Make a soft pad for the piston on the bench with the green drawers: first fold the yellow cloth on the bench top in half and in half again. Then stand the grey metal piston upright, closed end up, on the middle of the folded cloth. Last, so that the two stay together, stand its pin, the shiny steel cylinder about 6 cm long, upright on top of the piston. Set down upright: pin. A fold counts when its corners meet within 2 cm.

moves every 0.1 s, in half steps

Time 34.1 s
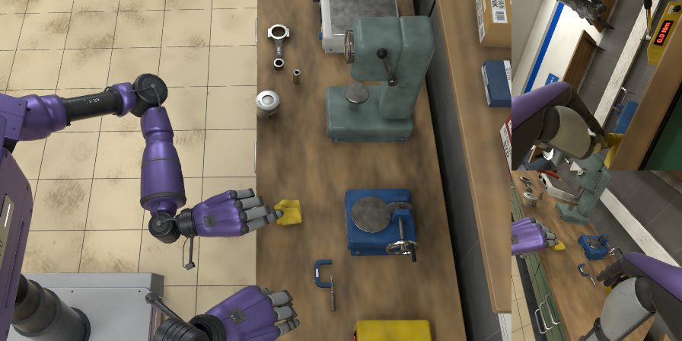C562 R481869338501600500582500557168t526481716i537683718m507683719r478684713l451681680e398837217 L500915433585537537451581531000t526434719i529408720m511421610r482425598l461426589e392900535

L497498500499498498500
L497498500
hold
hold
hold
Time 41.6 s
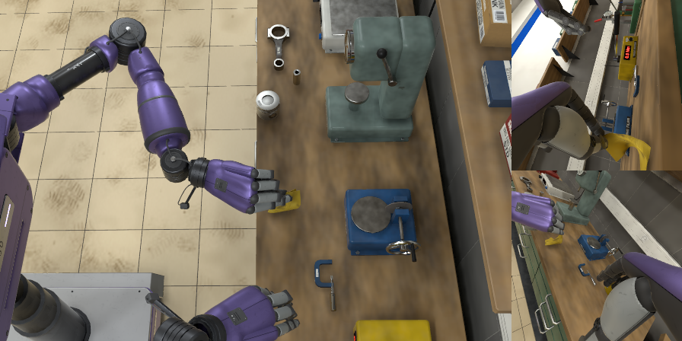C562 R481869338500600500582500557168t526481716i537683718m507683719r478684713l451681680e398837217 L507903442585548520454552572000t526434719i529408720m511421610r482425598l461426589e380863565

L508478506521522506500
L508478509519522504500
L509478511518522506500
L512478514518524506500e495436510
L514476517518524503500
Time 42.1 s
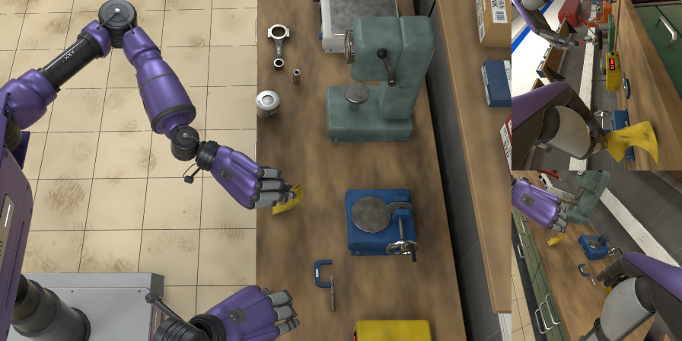C562 R481869338500600500582500557168t526481716i537683718m507683719r478684713l451681680e398837217 L510897443587549512470531590000t526433719i529408720m511421610r482424598l461426589e376848570

L517474523518522503500
L518476524518522503500
L518476524517522504500
L517478523517520504500e513422481
L517480520514516504500e519422473
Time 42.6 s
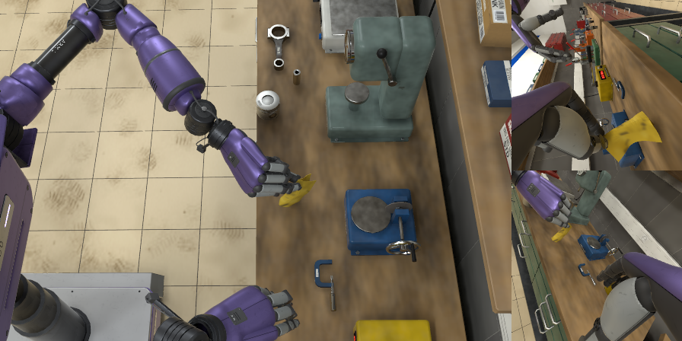C562 R481869338500600500582500557168t526481716i537683718m507683719r478684713l451681680e398837217 L515892448588547502491514599000t526434719i529408720m511421610r482424598l461426589e372829572

L516484516514514504500e526414462
L514484514514512504500e528402456
L513484512514512504500
L512480514513510502500
L506490513511506504500
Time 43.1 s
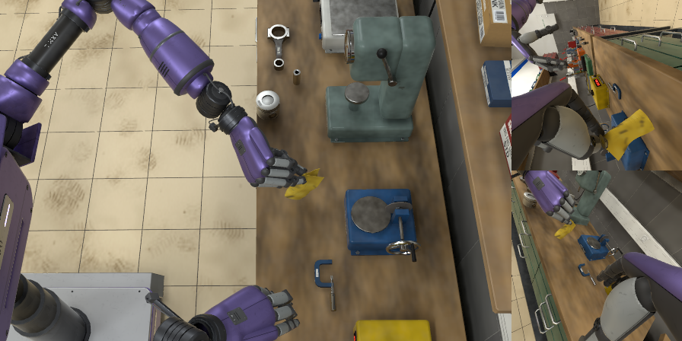C562 R481869338500600500582500557168t526481716i537683718m507683719r478684713l451681680e398836217 L519888452588548494506502600000t526434719i529408720m511421610r482424598l461426589e373807566

hold
hold
hold
hold
hold
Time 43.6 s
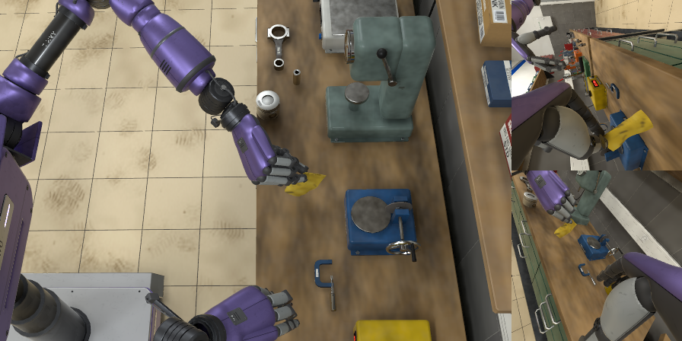C562 R481869338500600500582500557168t526481716i537683718m507683719r478684713l451681680e398836217 L520888453587549495506500600000t526434719i529408720m511421610r482424598l461426589e373801563

hold
L497500503
hold
hold
hold
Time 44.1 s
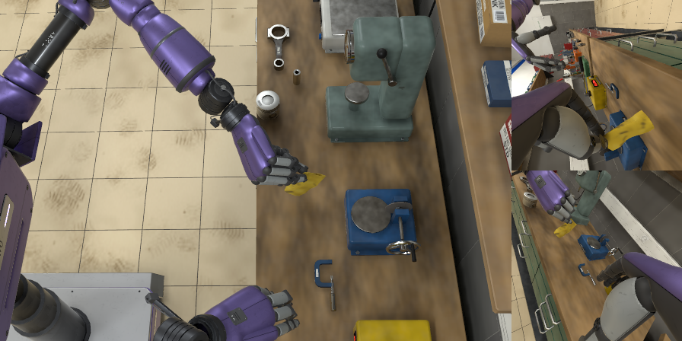C562 R481869338500600500582500557168t526481716i537683718m507683719r478684713l451681680e398836217 L520888453587549495506500600000t526434719i529408720m511421610r482424598l461426589e373801563

L497500500
hold
hold
hold
hold
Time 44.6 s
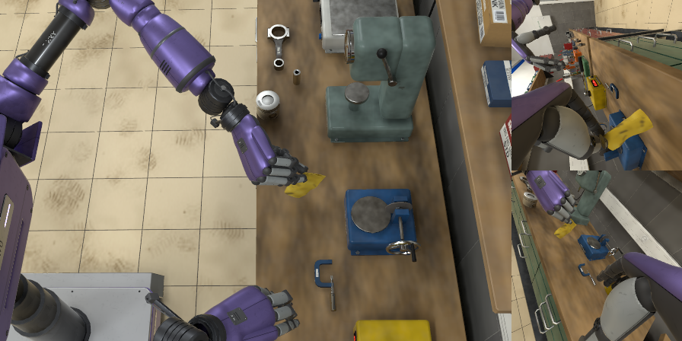C562 R481869338501600500582500557168t526481716i537683718m507683719r478684713l451681680e398836217 L520888453587549495506500600000t526434719i529408720m511421610r482424598l461426589e373801563

hold
hold
hold
hold
hold
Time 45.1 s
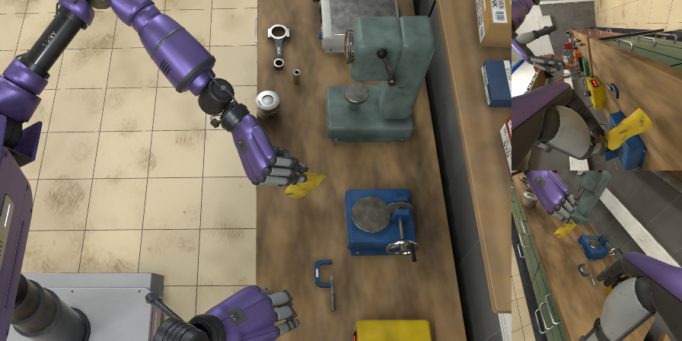C562 R481869338501600500582500557168t526481716i537683718m507683719r478684713l451681680e398836217 L520888453587549495506500600000t526434719i529408720m511421610r482424598l461426589e373801563

hold
hold
hold
L495508504494494500500
L493518511489488499500
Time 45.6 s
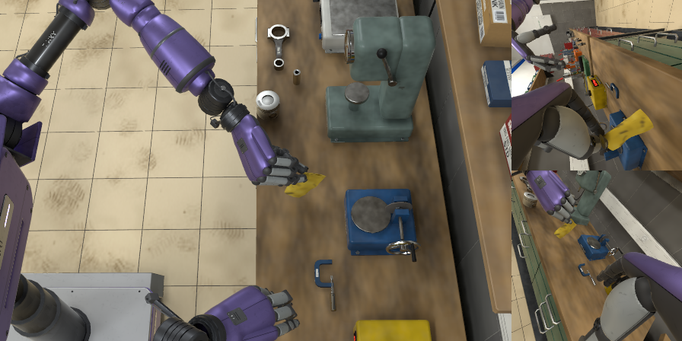C562 R481869338501600500582500557168t526481716i537683718m507683719r478684713l451681680e398836217 L520888453587549495505500600000t526434719i529408720m511421610r482424598l461426589e373804564

L493524516486486499500
L493520516486488499500
L493516514486490496500
L493514516485492494500
L491516521485494494500
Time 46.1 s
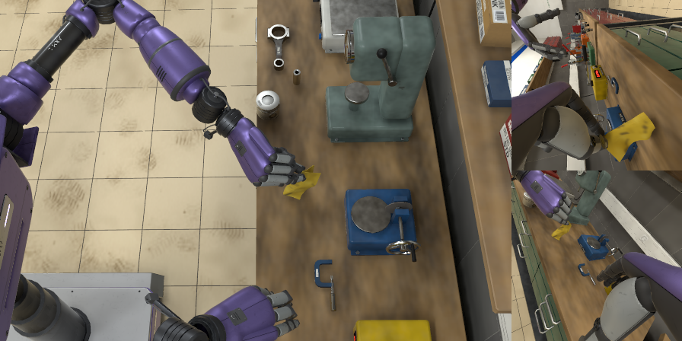C562 R481869338501600500582500557168t526481716i537683718m507683719r478684713l451681680e398836217 L518895457587550501491512599000t526434719i529408720m511421610r482424598l461426589e370828574

L492512522484496493500
L494508521484500493500
L494508521485500494500
L494508521485500494500
L494508521485500494500
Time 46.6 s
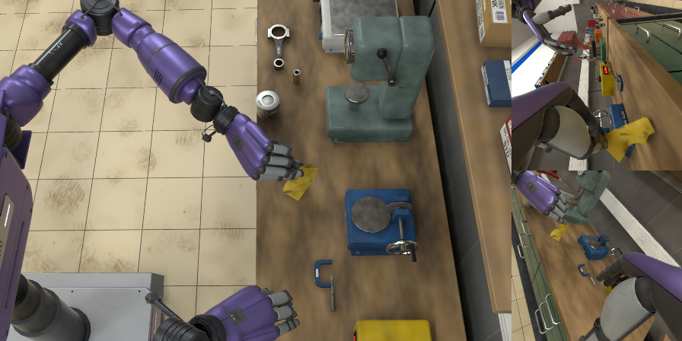C562 R481869338501600500582500557168t526481716i537683718m507683719r478684713l451681680e398837217 L517898462588547497490526596000t526434719i529408720m511421610r482424598l461426589e362847579

L494508521486500493500
L494508521488500495500
L492510522488500495500
L492514531486500496500
L489522540486500499500
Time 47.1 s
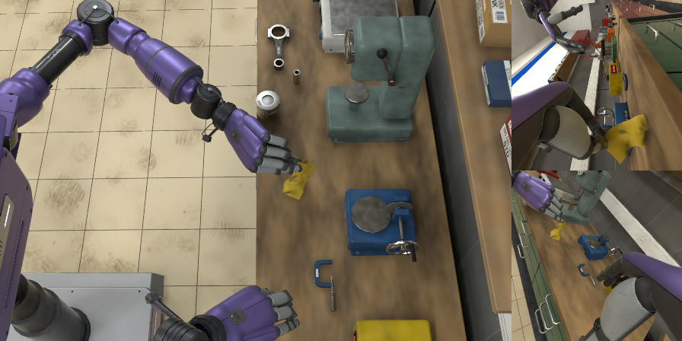C562 R481869338501600500582500557168t526481716i537683718m507683719r478684713l451681680e398837217 L516900468589544491491538592000t526433719i529408720m511421610r482424598l461426589e354862582

L489526546486502499500
L487532556486502499500
L486540567484500500500
L485544575488500502500
L484544571495502504500
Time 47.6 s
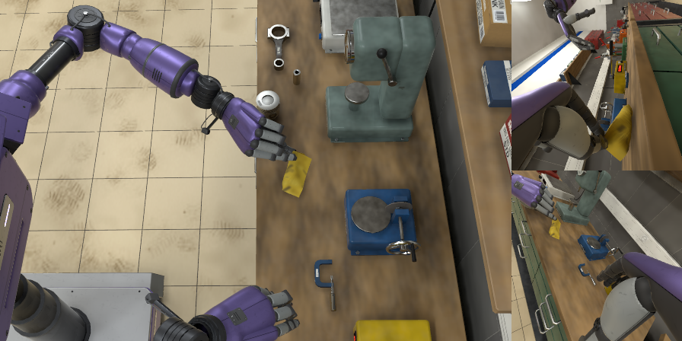C562 R481869338500600500582500557168t526481716i537683718m507683719r478684713l451681680e398837217 L513908482588544483492549587000t526433719i529408720m511421610r482424598l461426589e342871585

L487536558
L491530545
L494518524501498504500
hold
L496498498501498502500
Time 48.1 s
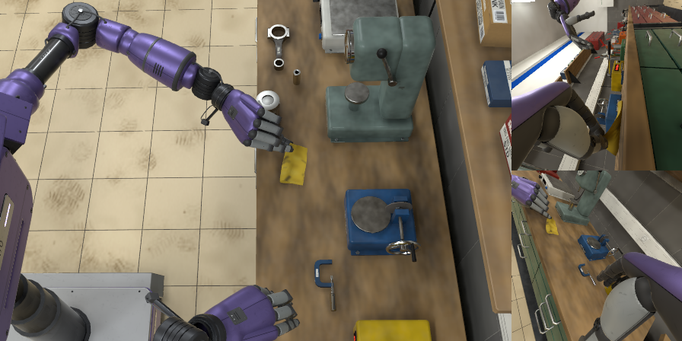C562 R481869338501600500582500557168t526481716i537683718m507683719r478684713l451681680e398836217 L511916494587545481492551586000t526434719i529408720m511421610r482424598l461426589e338870587

hold
hold
hold
hold
hold
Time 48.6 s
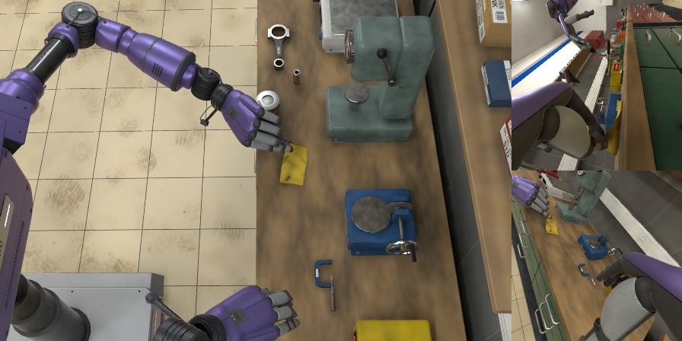C562 R481869338500600500582500557168t526481716i537683718m507683719r478684713l451681680e398836217 L511916494587546482491550586000t526434719i529408720m511421610r482424598l461426589e338869587

L497496497
hold
hold
hold
hold
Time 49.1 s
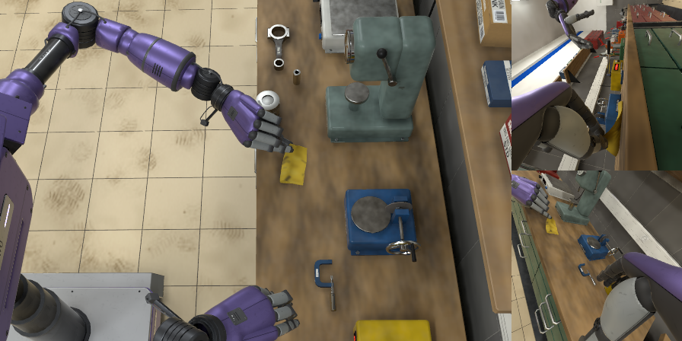C562 R481869338500600500582500557168t526481716i537683718m507683719r478684713l451681680e398836217 L511916493587546482491550586000t526434719i529408720m511421610r482424598l461426589e338869587

L496498498509502495500
L496498495519504492500
L495496491525506489500
L495496491529506488500
L494496490534508487500
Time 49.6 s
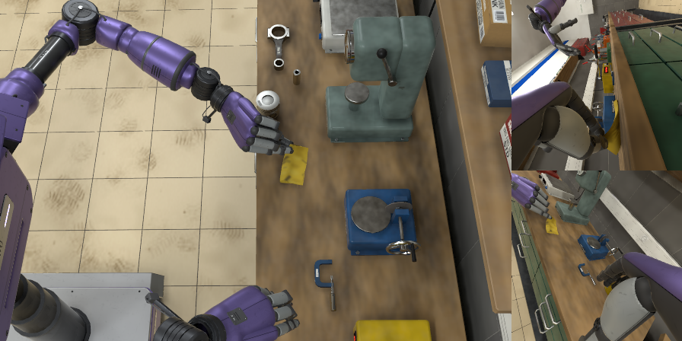C562 R481869338501600500582500557168t526481716i537683718m507683719r478684713l451681680e398836217 L511915492590542486497537593000t526434719i529408720m511421610r482424598l461426589e340865587

L494494490534508487500
L493496488533510490500
L491498489533512493500e539466491
L491496489532514494500e541466489
L489500491533514496500e542464488
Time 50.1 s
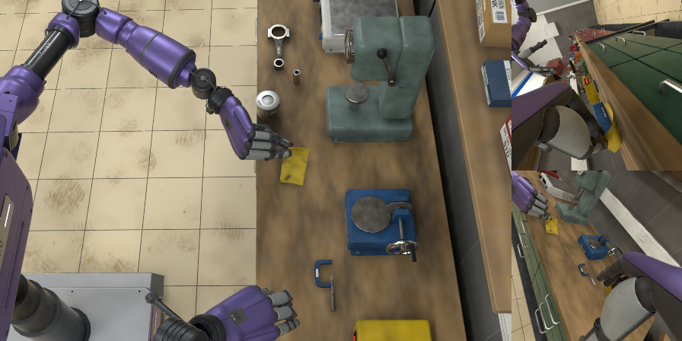C562 R481869338500600500582500557168t526481716i537683718m507683719r478684713l451681680e398837217 L510914489593534491509502600000t526434719i529408720m511421610r482424598l461426589e343855588

L492494491533514493500e539466488
L491496489535512494500e544472484
L491496489533512496500
L491498489536512496500
L494494490534514497500
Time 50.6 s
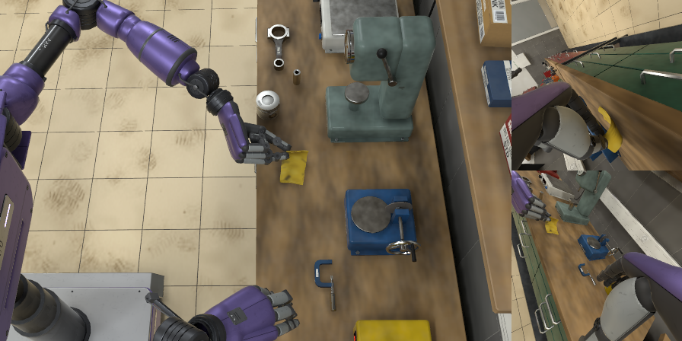C562 R481869338500600500582500557168t526481716i537683718m507683719r478684713l451681680e398837217 L508914486595530490520469593000t526434719i529408720m511421610r482424598l461426589e347845587

L494494487534514500500
L494496487534514503500
L494498484534514506500
L494498484534512506500
L496496483534512503500
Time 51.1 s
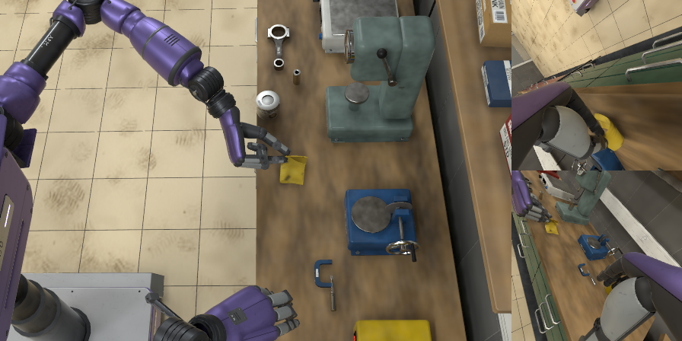C562 R481869338500600500582500557168t526481716i537683718m507683719r478684713l451681680e398837217 L507914483593533486531444577000t526434719i529408720m511421610r482424598l461426589e355836583

L496496483534514503500
L495496481534514503500
L495498481532514504500
L495500481532514504500
L496500480528516505500
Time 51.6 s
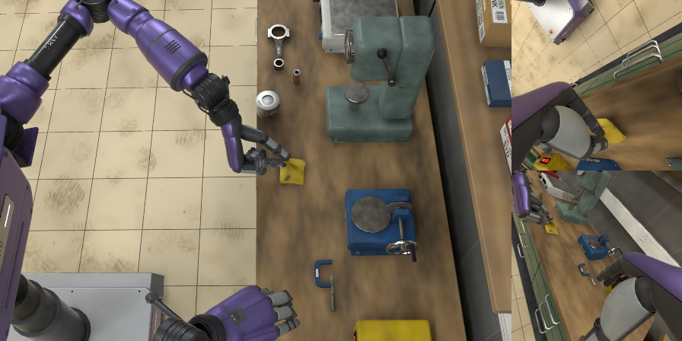C562 R481869338500600500582500557168t526481716i537683718m507683719r478684713l451681680e398837217 L506914479591539485541424551000t526434719i529408720m511421610r482424598l461426589e365829577

L496500480525516505500
L496500480522516505500e561478454
L496500480522516505500e559474453
L497500481524518503500
L497502481524516506500
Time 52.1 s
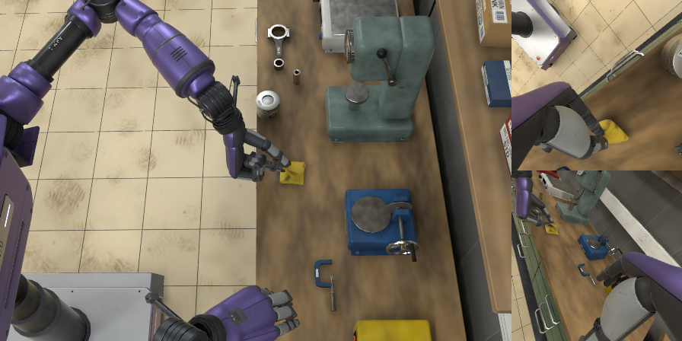C562 R481869338501600500582500557168t526481716i537683718m507683719r478684713l451681680e398836217 L506915475587546480550417524000t526434719i529408720m511421610r482424598l461426589e374822570

L496500483519514504500
L497498484515510503500
hold
hold
L497500500500500500500
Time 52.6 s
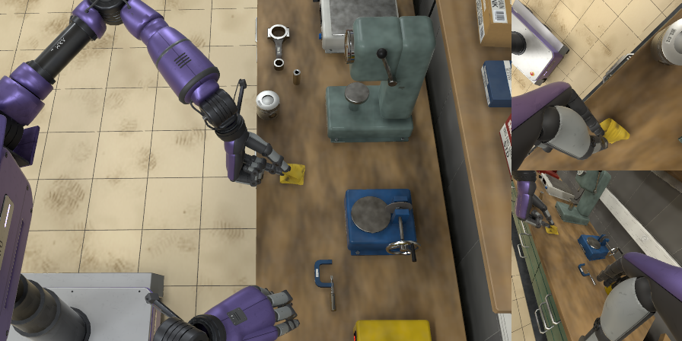C562 R481869338501600500582500557168t526481716i537683718m507683719r478684713l451681680e398837217 L505915472583551479553416507000t526434719i529408720m511421610r482424598l461426589e379818565

hold
L497498500500502500500
L497500500503506503500
L499502498504512505500
L499502496507514505500
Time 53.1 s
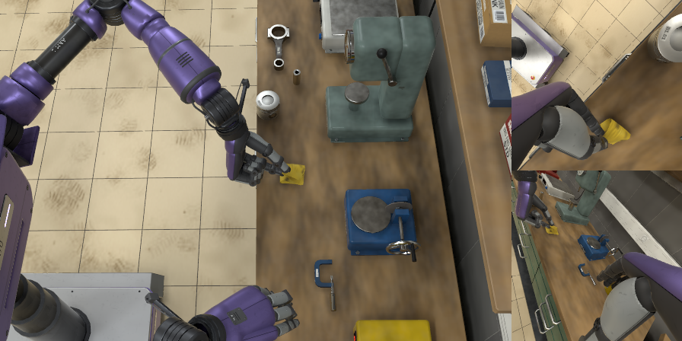C562 R481869338501600500582500557168t526481716i537683718m507683719r478684713l451681680e398837217 L505916471581553475555417503000t526434719i529408720m511421610r482424598l461426589e380819564

L500500497510516505500
L500498497510516505500
L500500497510516505500
L502502499510514505500
L500502497508514506500
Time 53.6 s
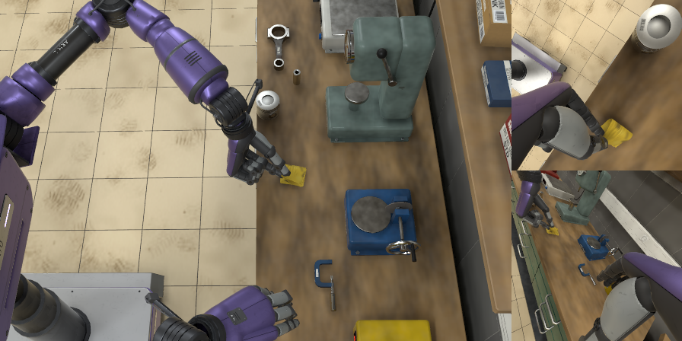C562 R481869338501600500582500557168t526481716i537683718m507683719r478684713l451681680e398837217 L505917470574559468559420487000t526434719i529408720m511421610r482424598l461426589e383818561

L500500497508516504500
L500502497508516504500
L500502500508512504500
L500500500507510505500
hold
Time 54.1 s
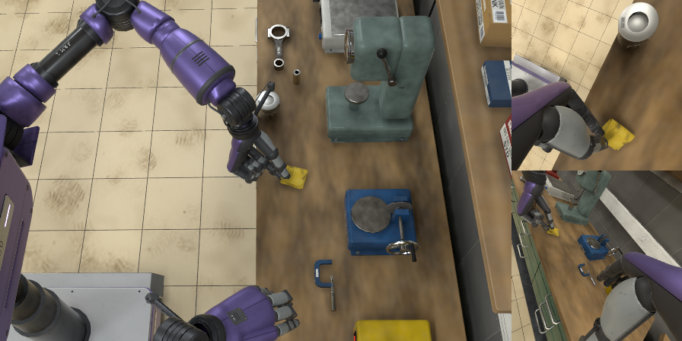C562 R481869338501600500582500557168t526481716i537683718m507683719r478684713l451681680e398837217 L505919469566565462560424474000t526434719i529408720m511421610r482424598l461426589e387817558

L499498498
hold
hold
hold
hold
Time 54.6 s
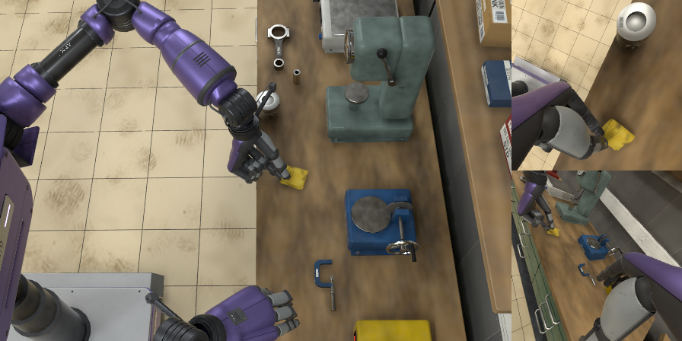C562 R481869338500600500582500557168t526481716i537683718m507683719r478684713l451681680e398837217 L506919469565565462560425473000t526434719i529408720m511421610r482424598l461426589e387817557

hold
L497496503
hold
L498498501
hold
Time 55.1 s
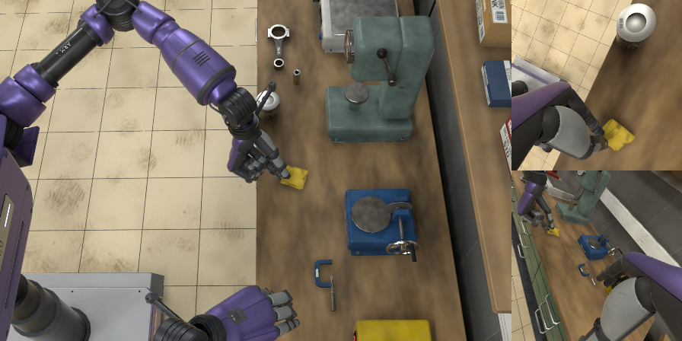C562 R481869338500600500582500557168t526481716i537683718m507683719r478684713l451681680e398837217 L506918469565565462560424473000t526434719i529408720m511421610r482424598l461426589e387817557

hold
hold
hold
L499496498t501489496i502509497m500500502r500501501l501501501
L502494499t500498498i500499499m500501503r500500505l501501503
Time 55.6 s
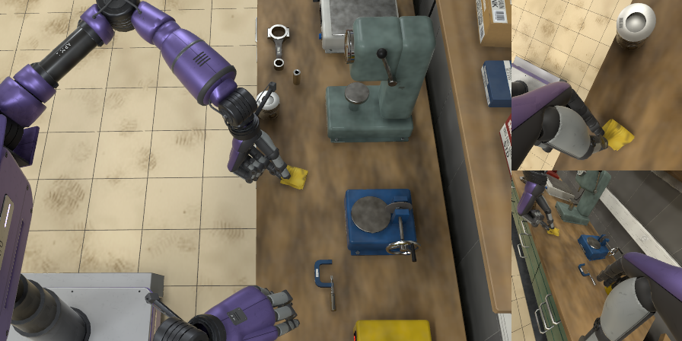C562 R481869338501600500582500557168t526481716i537683718m507683719r478684713l451681680e398837217 L506918469565565462560424473000t526434718i529408720m511421610r482425599l461427590e387817557

L502492499t500507499i498484501m500502510r501506510l501502507e523498475
L500492500t500510500i498487500m500502517r500503508l501503508e522498476
L500492500t500511501i498487500e522506479
L499492498t500505500i499495499m499500508r500500504l500501503
Ll500500503
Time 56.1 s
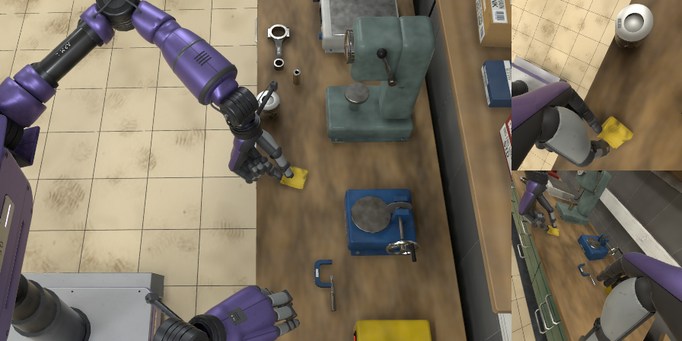C562 R481869338501600500582500557168t526481716i537683718m507683719r478684713l451681680e398837217 L507917469565565462560425473010t526444718i527393720m511424629r483429609l462430599e387816556

L499498498i500499500r500500504l501500503
Lr500500504l501500503
Lr500500504
Ll501501502
L494496502t500505500i499495500
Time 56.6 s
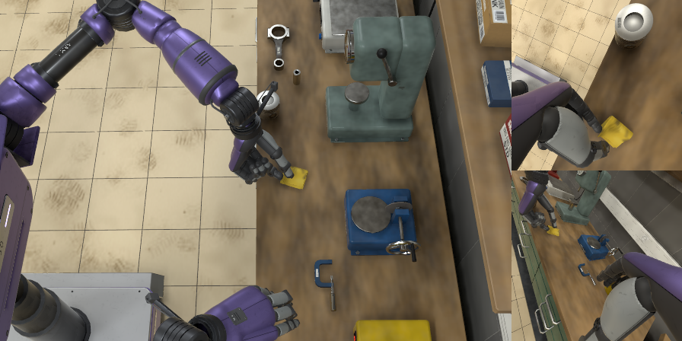C562 R481869338500600500582500557168t526481716i537683718m507683719r478684713l451681680e398837217 L507917469565565462560425473010t526444717i527393719m511423630r483429615l463431603e388816556

L480490504501500502500t500513500i499487500
L463484505501498507500t500520500i499479500
L455476506499492511500t500521500i499477500
L460470505499486517500t500514500
L474466501497480521500
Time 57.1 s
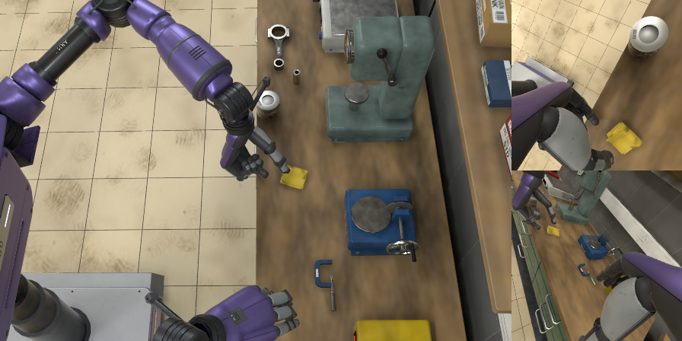C562 R481869338500600500582500557168t526481716i537683718m507683719r478684713l451681680e398837217 L498913471563570465567429478048t526469718i526366719m510424630r483429616l463431604e385814558

L487462498494474524500i500499500
L492458496492472525500
L493456498492472525500
L493458498494472524500
L494462500494472521500e536492456
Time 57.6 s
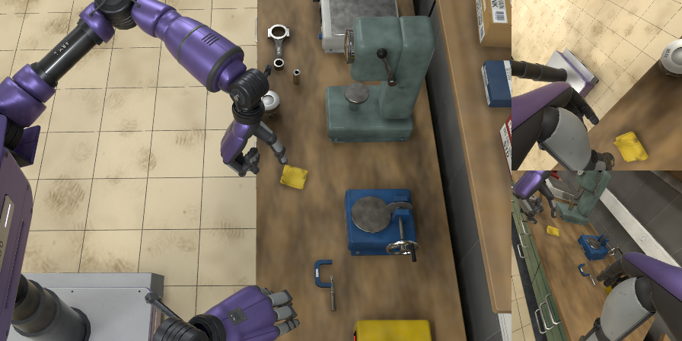C562 R481869338501600500582500557168t526481716i537683718m507683719r478684713l451681680e398837217 L495904471554580474583444499051t526471718i526365719m510424630r483429616l463431604e389810552

L496472511493470516500
L498480523493468514500
L498490535493466511500
L502496543494466508500
L501500544492466506500
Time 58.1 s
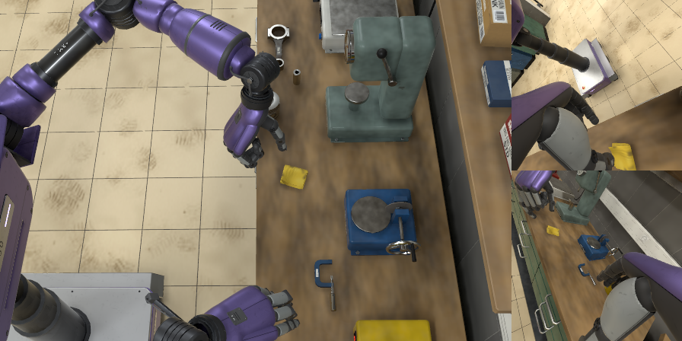C562 R481869338501600500582500557168t526481716i537683718m507683719r478684713l451681680e398837217 L495899478547587486585459531051t526471718i526365719m510424630r483429616l463431604e388809553

L501498544492466506500
L501498544494466508500
L502498543494466508500
L502498543494466508500
L502498546494466508500e509510495
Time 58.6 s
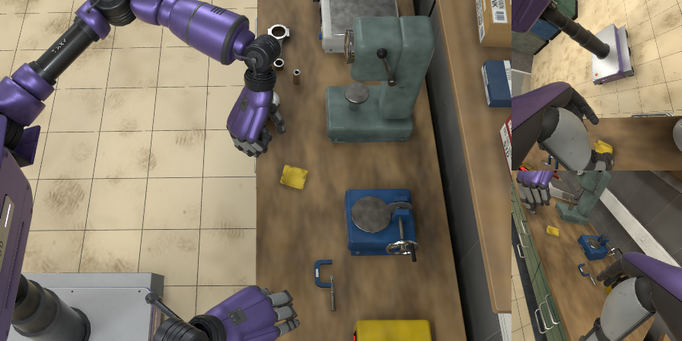C562 R481869338501600500582500557168t526481716i537683718m507683719r478684713l451681680e398837217 L495899491543590495573468561051t526471718i526365719m510424630r483429616l463431604e384812559

L502498546494466508500
L502498543494466508500
L501498544495466510500
L502498546494466508500
L502498546494466508500
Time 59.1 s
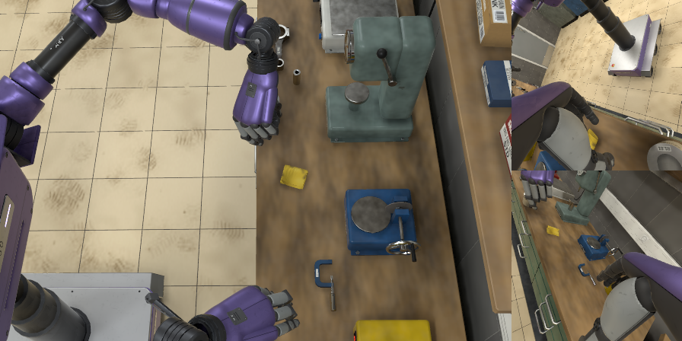C562 R481869338501600500582500557168t526481716i537683718m507683719r478684713l451681680e398837217 L496900503535594502551479583051t526471718i526365719m510424630r483429616l463431604e379814563

L502498546494466508500
L503498544494466508500
L505498546494466508500
L503498544495466510500
L502498546496466508500e515506490
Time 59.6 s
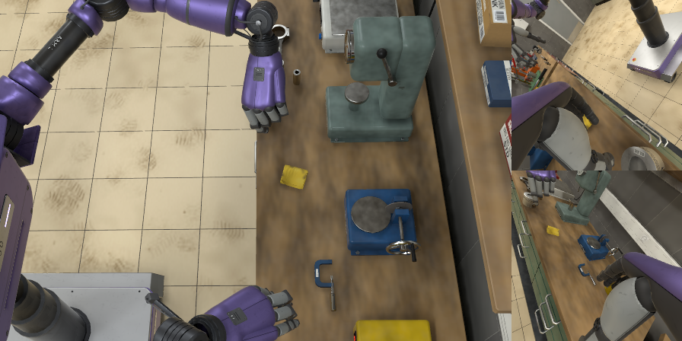C562 R481869338501600500582500557168t526481716i537683718m507683719r478684713l451681680e398837217 L497900515525597505526488596051t526471718i526365719m510424630r483429616l463431604e376816567

L502498546495466507500e512504493
L503496547494466508500
L502498548494468508500
L503502547494468508500
L503500544494466508500
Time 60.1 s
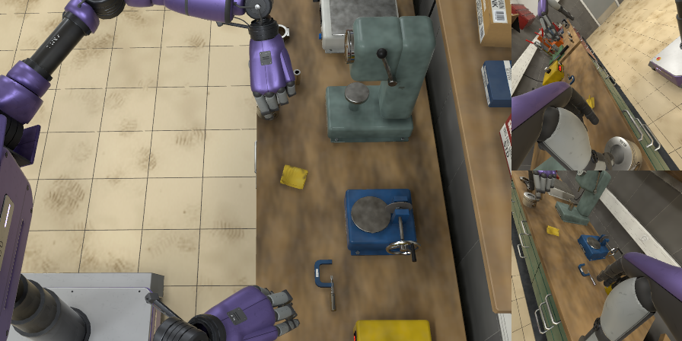C562 R481869338501600500582500557168t526481716i537683718m507683719r478684713l451681680e398837217 L498900527513599505494495600051t526471718i526365719m510424630r483429616l463431604e372817570

L503496547495466510500
L502496548495466510500
L502498546494468508500
L501500536497474505500
L499498527498482504500
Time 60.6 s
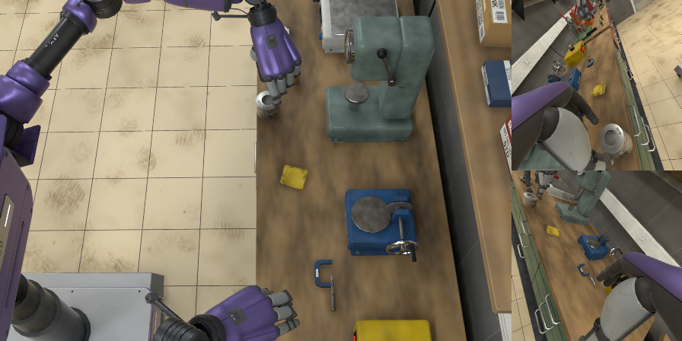C562 R481869338501600500582500557168t526481716i537683718m507683719r478684713l451681680e398837217 L499901540501600500462500592051t526471718i526365719m510424630r483429616l463431604e369819572

L498496513
L497496503502498499500
hold
hold
hold
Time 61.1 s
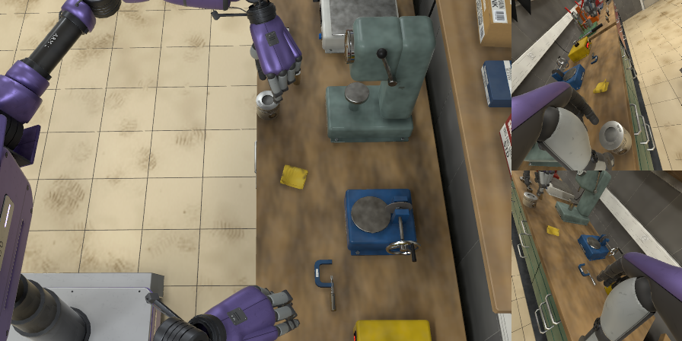C562 R481869338500600500582500557168t526481716i537683718m507683719r478684713l451681680e398837217 L499901542500600500458500591051t526471718i526365719m510424630r483429616l463431604e369819572

hold
L496498498
hold
hold
hold
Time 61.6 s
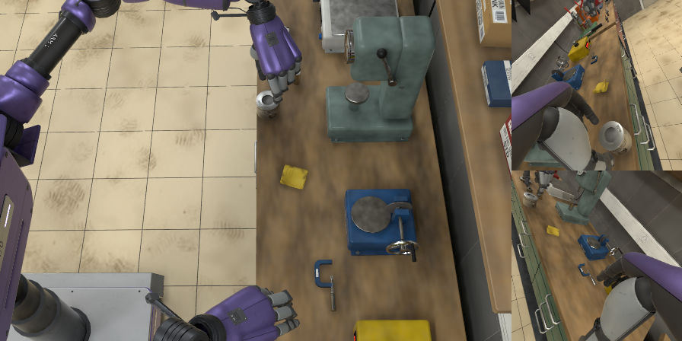C562 R481869338500600500582500557168t526481716i537683718m507683719r478684713l451681680e398837217 L499901542500600500458500591051t526471718i526365719m510424630r483429616l463431604e369819572

Lt500501501i500498501m500500502
Lt500511502i502486502m500503516r499500505l500501502
Lt500528502i501470502m498482555r499499542l502505525
Lt500536499i508464499m496432580r495455586l498484566
Lt501527498i508472497m497398563r494405584l490430579
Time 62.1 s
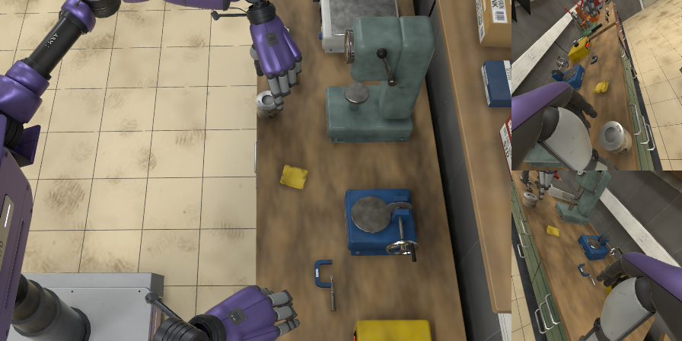C562 R481869338501600500582500557168t526481716i537683718m507683719r478684713l451681680e398837217 L499901542500600500458500591106t526499720i530333722m508400693r481423670l465435640e369819572

Lt500519496i507485496m499419526r497403545l485394545
Lm500464503r501437507l492418507
Li501497499m500489499r501473497l499461490
Lt500502500l500485493
hold
